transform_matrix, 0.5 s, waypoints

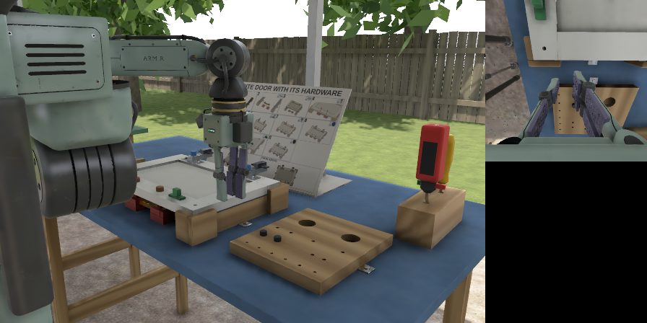R 532 53 103, -1 0 -100, 100 0 -1, 24. Base. Camera 11 -501 360, 69 68 -26, 70 -71 0
matrix: -0.001 1.000 -0.009 0.532 1.000 0.001 0.000 0.053 0.000 -0.009 -1.000 0.103; gripper: 0.024
base: 0.000 0.000 0.000

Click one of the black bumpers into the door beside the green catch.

matrix: -0.001 1.000 -0.004 0.554 1.000 0.001 -0.007 -0.013 -0.007 -0.004 -1.000 0.064
